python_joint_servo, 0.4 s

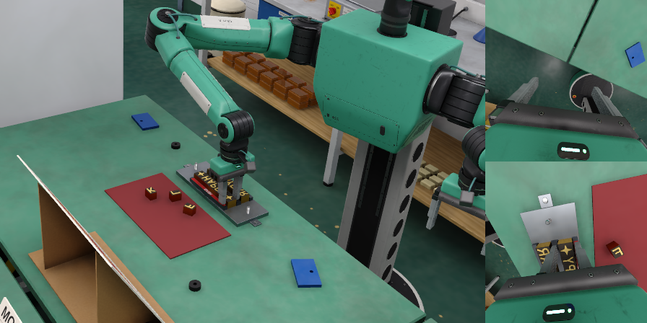R joints 97 42 -114 120 -95 70 2, 476 -163 38, 0 1 -100, 97 -24 0, 34. L joints 113 78 -100 116 -80 99 -141, 468 424 232, 0 0 -100, 0 -100 0, 110. Torso joints 584. Base. Camera 1672 721 1055, -70 -50 -52, -62 78 9
right.servo_j([1.691, 0.726, -1.991, 2.091, -1.666, 1.222, 0.036])
right.gripper.move(0.034)
left.servo_j([1.969, 1.357, -1.744, 2.028, -1.399, 1.726, -2.464])
left.gripper.move(0.110)
torso.move(0.584)
base.move(0.000, 0.000, 0.000)

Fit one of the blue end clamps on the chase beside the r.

right.servo_j([1.717, 0.593, -1.931, 2.025, -1.583, 1.260, -0.115])
right.gripper.move(0.074)
left.servo_j([1.972, 1.356, -1.742, 2.025, -1.396, 1.731, -2.465])
torso.move(0.582)
